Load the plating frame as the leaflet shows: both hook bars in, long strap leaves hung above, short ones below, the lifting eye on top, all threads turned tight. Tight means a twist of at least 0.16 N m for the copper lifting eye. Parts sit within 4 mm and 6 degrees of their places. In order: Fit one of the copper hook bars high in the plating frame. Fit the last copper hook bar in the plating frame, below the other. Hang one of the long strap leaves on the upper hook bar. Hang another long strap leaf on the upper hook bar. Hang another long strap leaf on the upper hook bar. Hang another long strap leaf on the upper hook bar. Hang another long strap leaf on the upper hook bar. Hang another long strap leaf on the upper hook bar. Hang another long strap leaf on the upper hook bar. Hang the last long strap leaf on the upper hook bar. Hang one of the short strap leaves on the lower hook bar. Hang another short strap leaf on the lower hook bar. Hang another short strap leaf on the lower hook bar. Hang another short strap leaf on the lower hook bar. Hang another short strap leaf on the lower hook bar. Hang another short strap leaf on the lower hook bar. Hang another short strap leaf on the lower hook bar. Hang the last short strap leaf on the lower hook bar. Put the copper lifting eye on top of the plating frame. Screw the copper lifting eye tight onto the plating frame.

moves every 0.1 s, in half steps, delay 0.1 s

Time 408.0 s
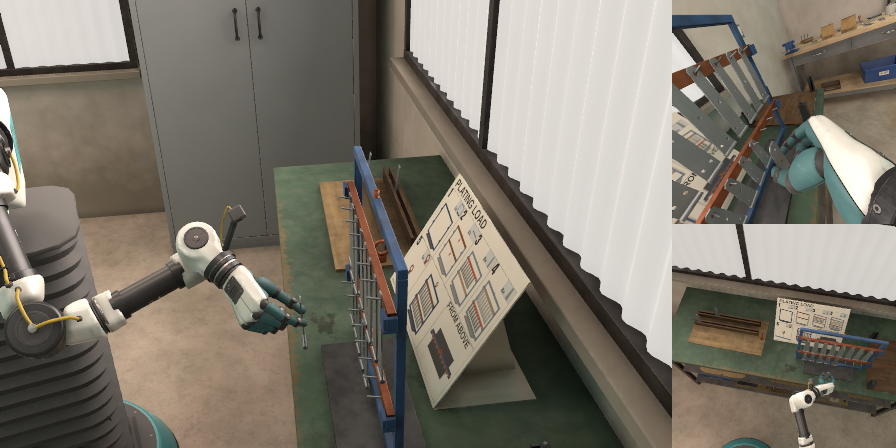C530 R479680486584554507509499400010t515528624i515563626m507544568r490541560l479540555e364680484

R554532431
R554532433
R552530436
R549524456
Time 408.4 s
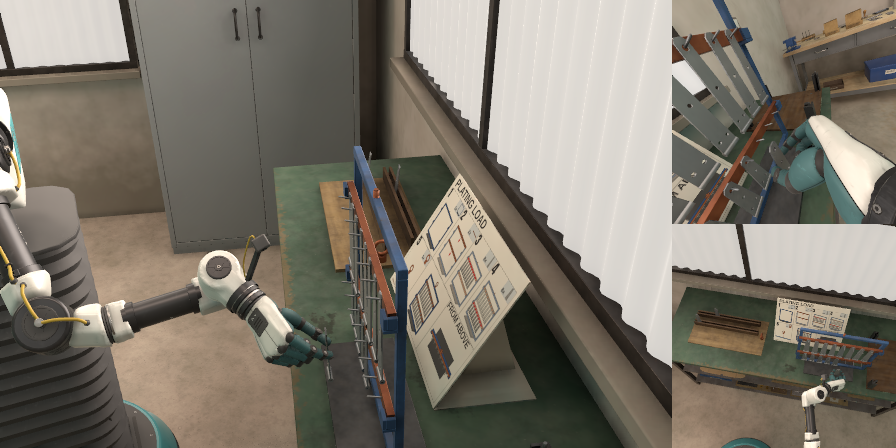C530 R490687472584554507509499400010t515528624i515563626m507544568r490541560l479540555e370678484

R544516480
R530506498
R514500502
R501496502
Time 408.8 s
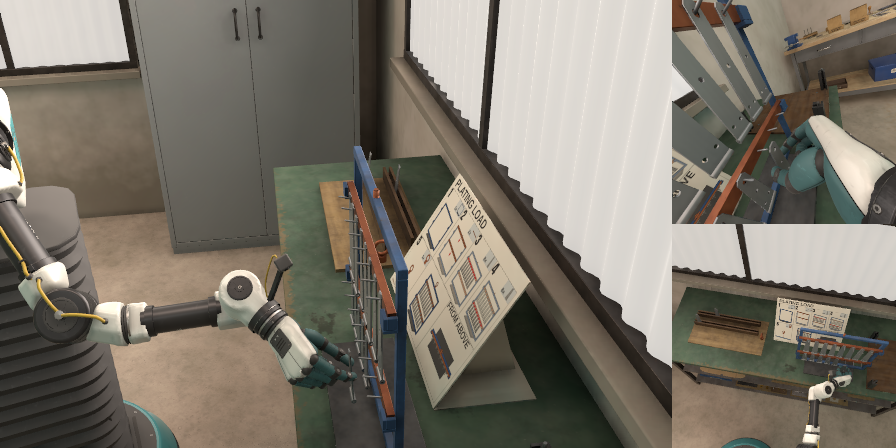C530 R499692466583555507509499400010t515528624i515563626m507544568r490541560l479540555e377677490

hold
hold
hold
hold
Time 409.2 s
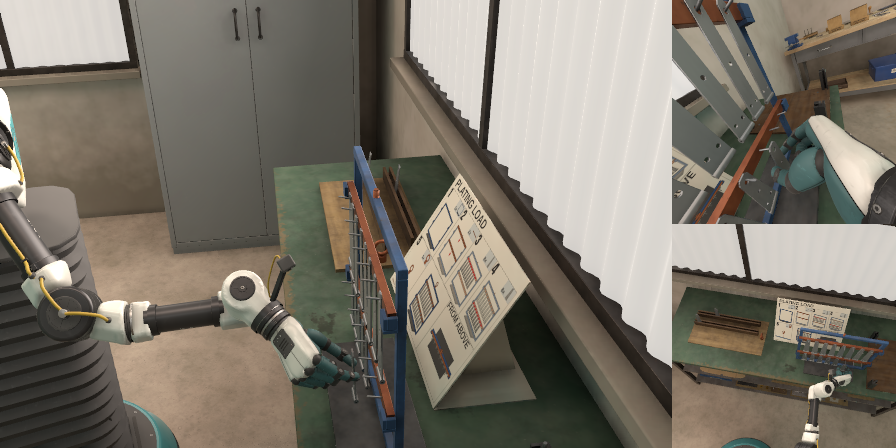C530 R500692466584554507509499400010t515528624i515563626m507544568r490541560l479540555e377677491

hold
hold
hold
hold
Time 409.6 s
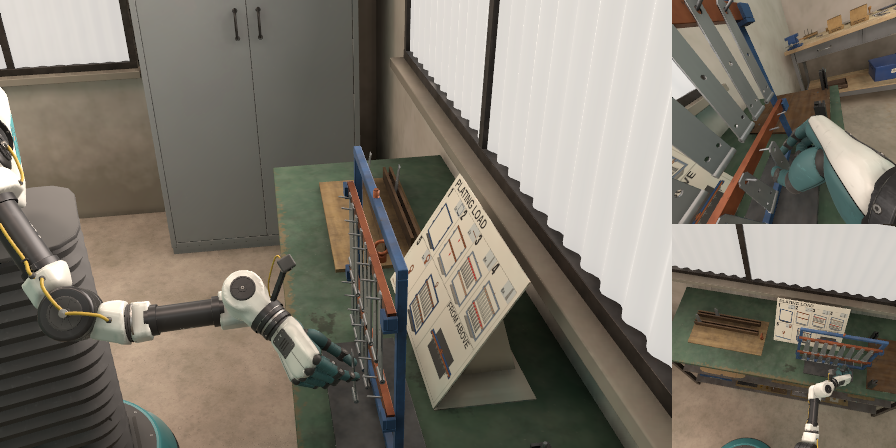C530 R500692466584554507509499400010t515528624i515563626m507544568r490541560l479540555e377677491

hold
hold
R502494501
R510496501
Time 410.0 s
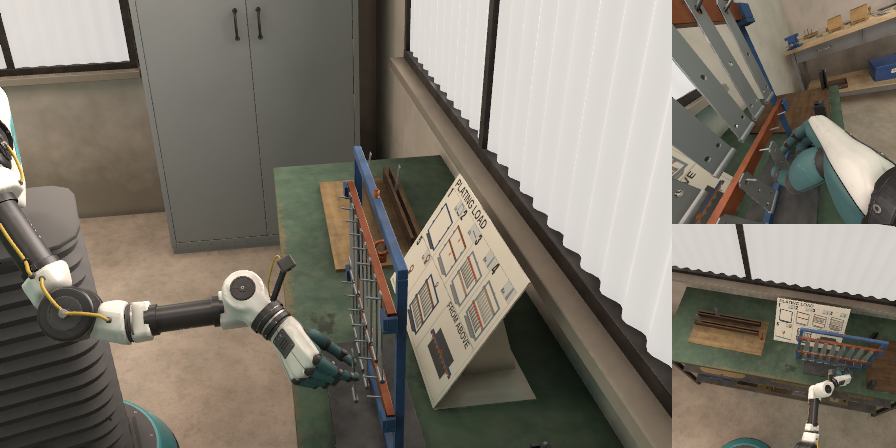C530 R500692466584554507509499400010t515528624i515563626m507544568r490541560l479540555e377677491

R514498502
R514500502
R513498504498500499500
R511498503
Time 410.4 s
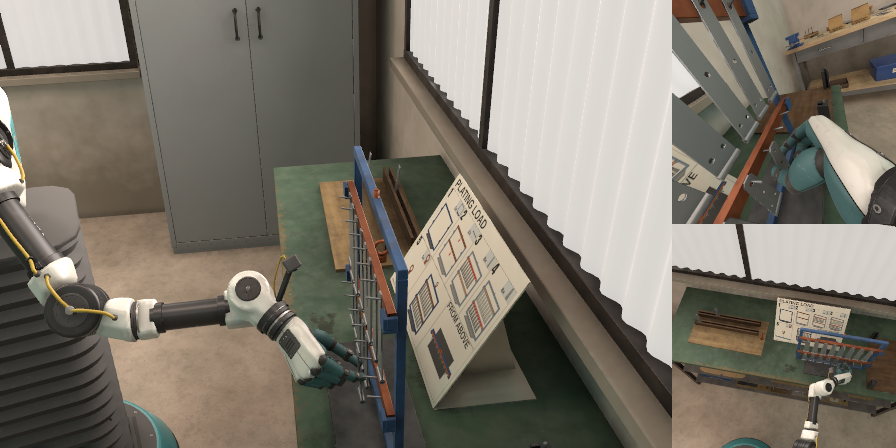C530 R503692466584554507509499400010t515528624i515563626m507544568r490541560l479540555e380677493

R506498502
hold
hold
hold
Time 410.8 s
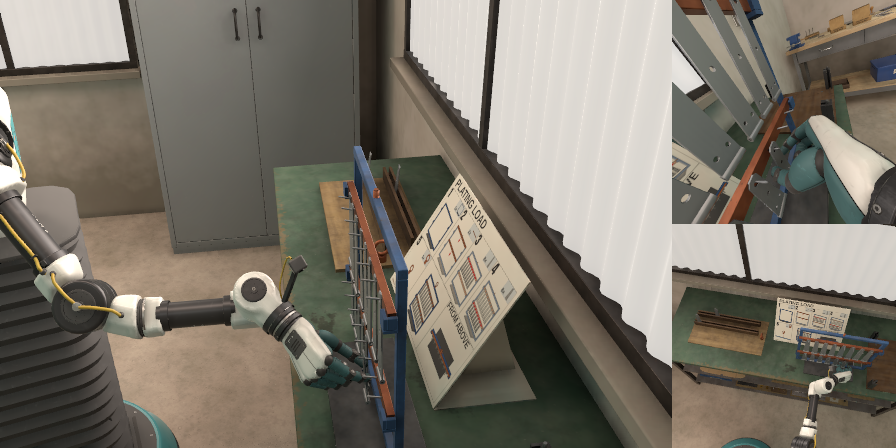C530 R505693466584555506509498400010t515528624i515563626m507544568r490541560l479540555e382676495

R506498502
R516502503
hold
hold
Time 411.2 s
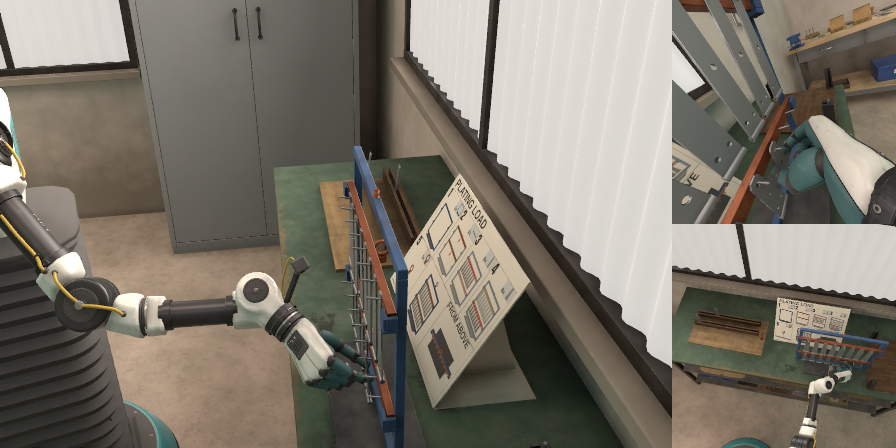C530 R505693466584554506509498400010t515528624i515563626m507544568r490541560l479540555e384676497

R498494501
hold
hold
hold
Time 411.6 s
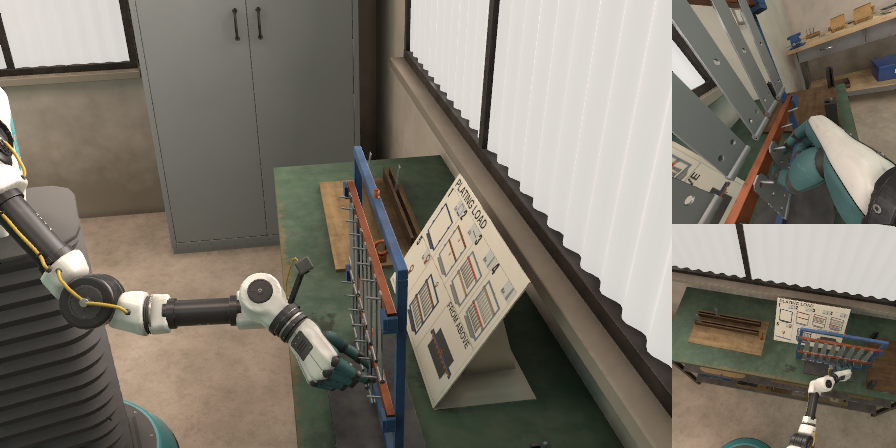C530 R507694466584554506509498400010t515528624i515563626m507544568r490541560l479540555e385675498

Rt500503500i500497500
Rt501500500i500499500
Rt500498500i500502500
Rt500496500i500504500
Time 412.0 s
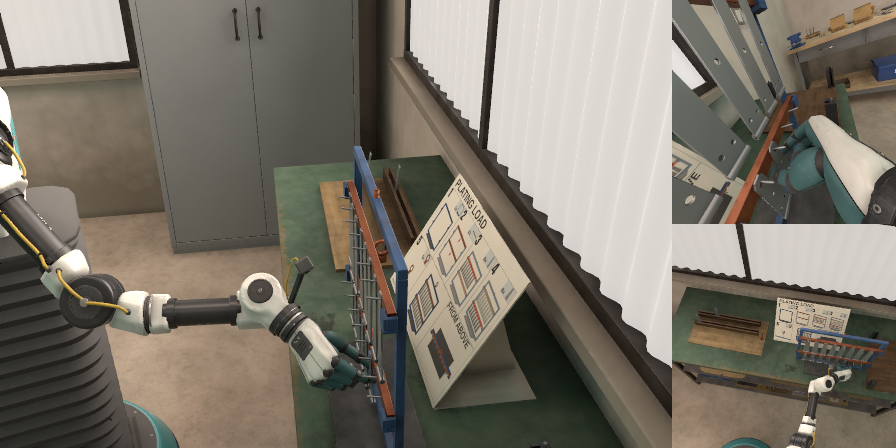C530 R507694467584554506509498400011t515527625i515564626m507544568r490541560l479540555e385675498

Rt500496500i500504500
Rt500498500i500505500m500500501r500500501l500500501
Rm500499503r500500502l500500502
Ri500501500m500499504r499500503
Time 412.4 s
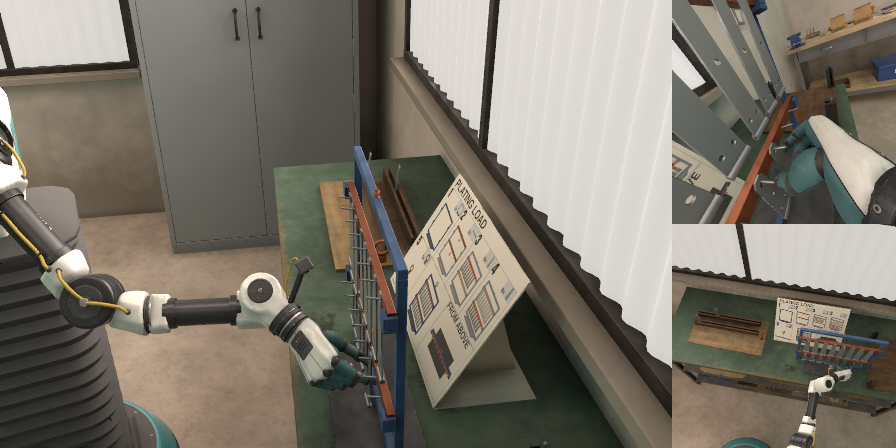C530 R507694467584554506509498400017t515524625i515568626m507544568r490541560l479540555e385675498

Rl500500502
Rm500500502r500500502l500500502
R485494500m500500502r500500502
R468492497
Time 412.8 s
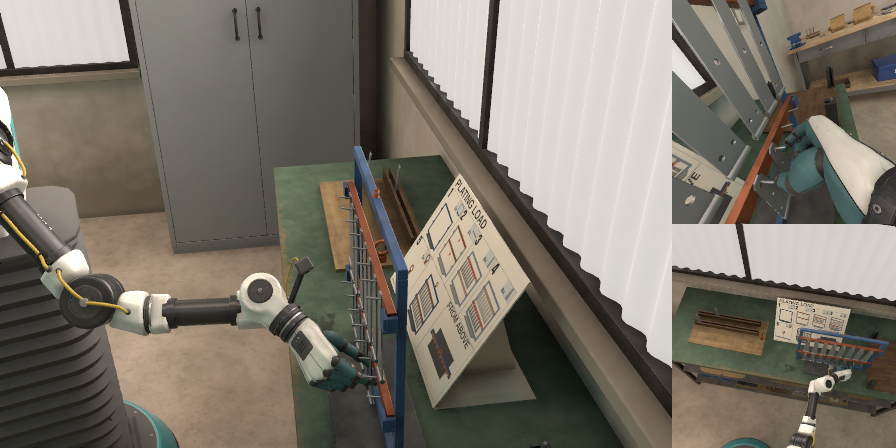C530 R507694467584554506509498400017t515524624i515569626m507543572r490541563l478540558e385675498

R445488496m500501502r500499501
R429484500r500499501l501499501
R433484522499500502500
R452486557
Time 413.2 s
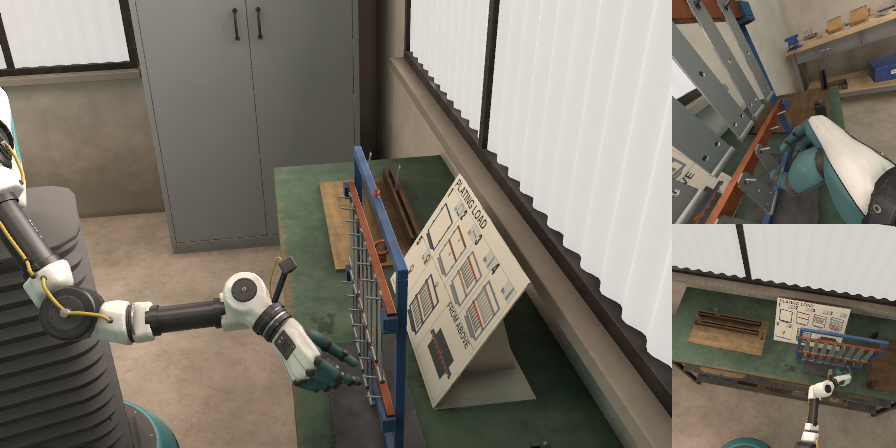C530 R498693466584554506509498400017t515524624i515569626m507543574r490541565l478540559e376677490

R473488590501500504500r500500501
R482490609500500506500
R485490614500500506500
R486490617500500506500
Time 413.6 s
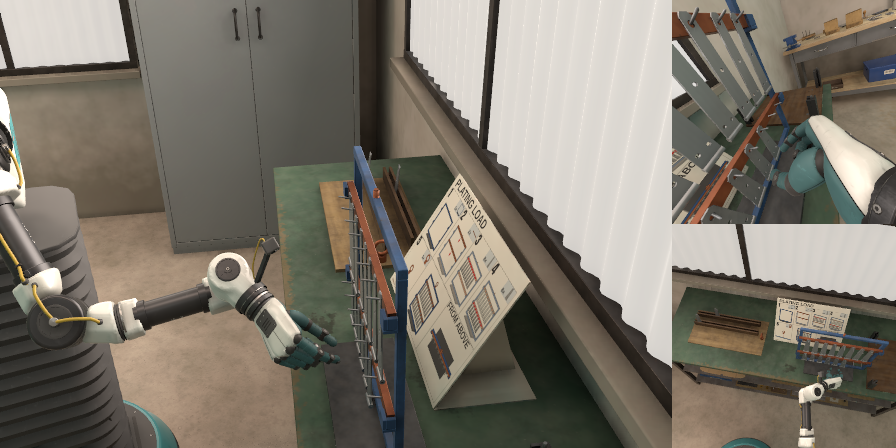C530 R491691480582557506508498400017t515524624i515569626m507544574r490540566l479539560e372682493

R484490616498500506500
R484490616498500506500
R483490614499500504500
R485488614501500504500
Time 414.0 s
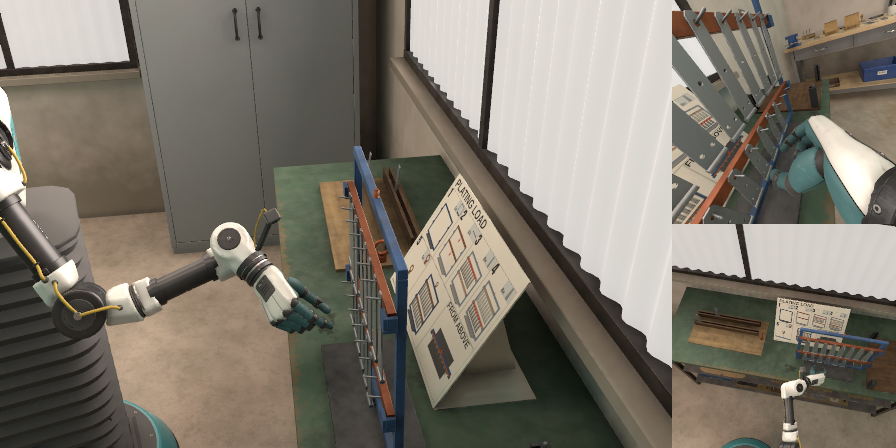C530 R488690502580560505508498400017t515524624i515569626m507544574r490540566l479539560e374689512

R483488614500500506500
R483488614
R483490612499500504500
R484490610499500504500
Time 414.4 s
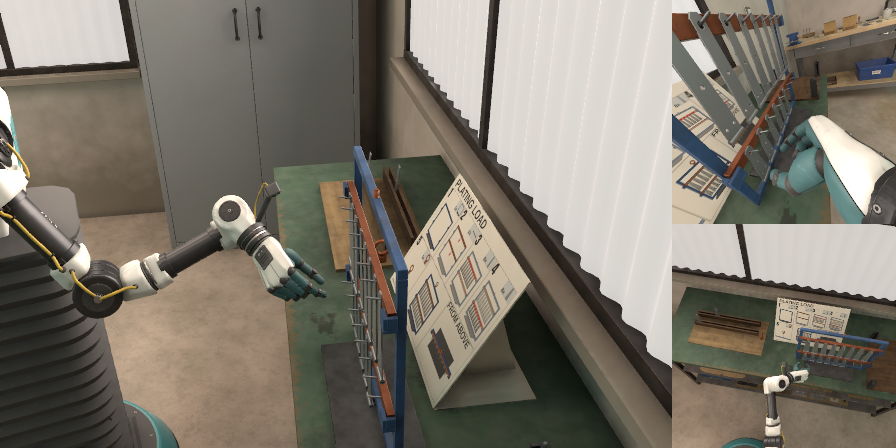C530 R485688524578563505508498400017t515524624i515569626m507544574r490540566l479539560e374691533

R486490596500500506500
R488492574
R493494544
R496496520
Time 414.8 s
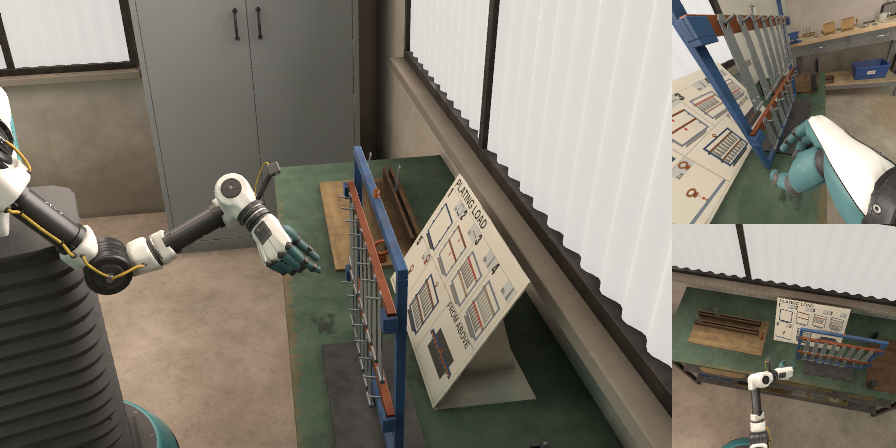C530 R483687543575566505508498400017t515524624i515569626m507544574r490540566l479539560e374689549

hold
hold
hold
hold
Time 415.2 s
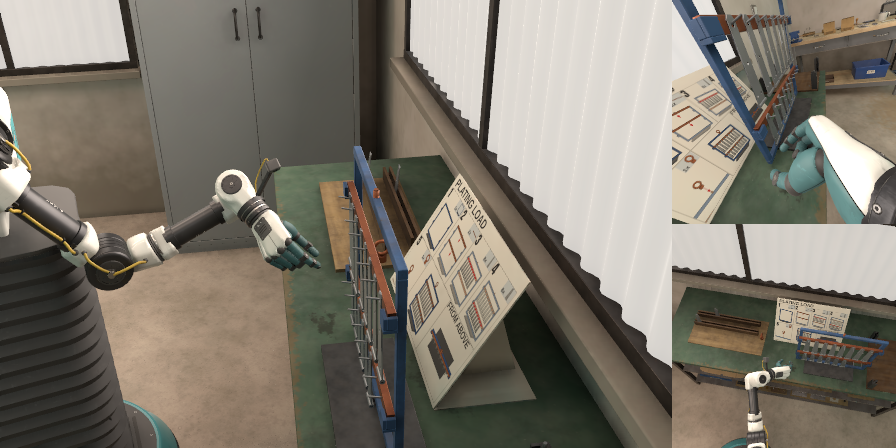C530 R483687545575566505508498400017t515524624i515569626m507544574r490540566l479539560e373689551

B501501500
B504505500
B509511500
R498498506 B515518500
B520524500
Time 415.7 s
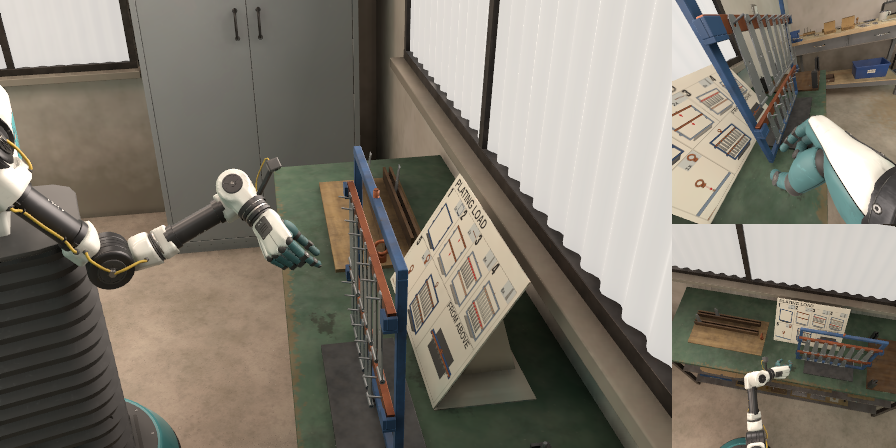C530 R483687547575565505508499400017t515524624i515569626m507544574r490540566l479539560e374689554

B525530500
B529535500
B532539500
B536544500
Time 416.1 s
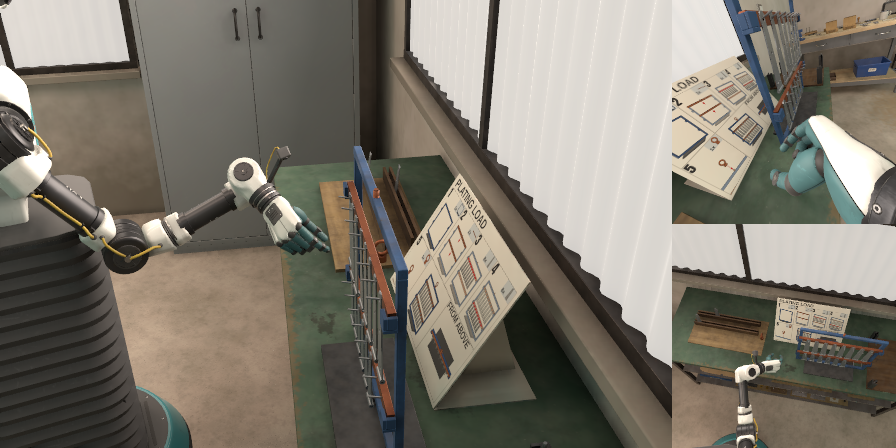C530 R488687563575565505508499400017t515524624i515569626m507544574r490540566l479539560e379689569

B539547500
B542550500
B544553500
B545554500
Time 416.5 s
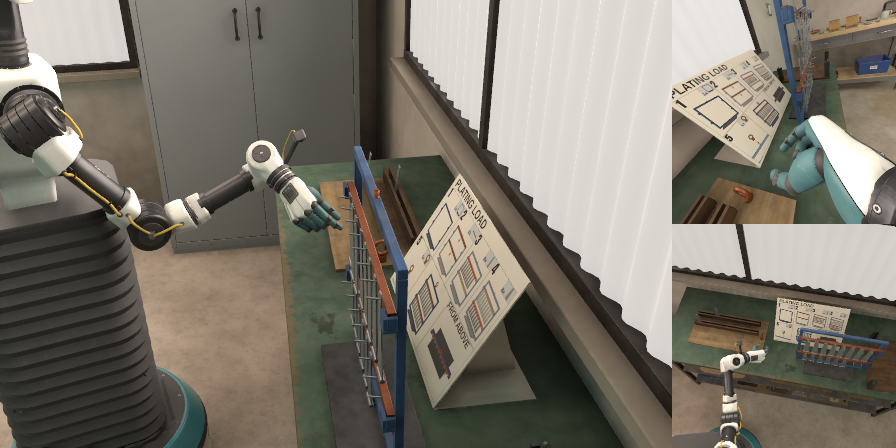C530 R496687588575565505508499400017t515524624i515569626m507544574r490540566l479539560e386689594

B545555500
B546556500
B547557500
B546555500
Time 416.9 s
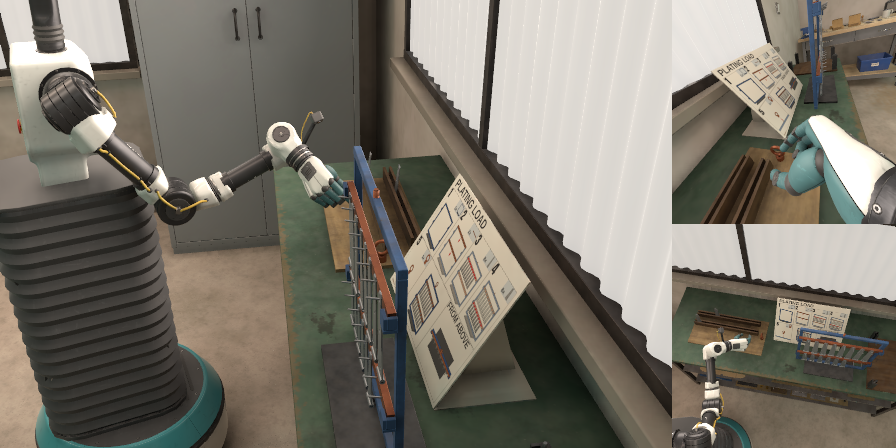C530 R505687617575565505508499400017t515524624i515569626m507544574r490540566l479539560e395689622

B544553500
B542551500
B539548500
B537545500
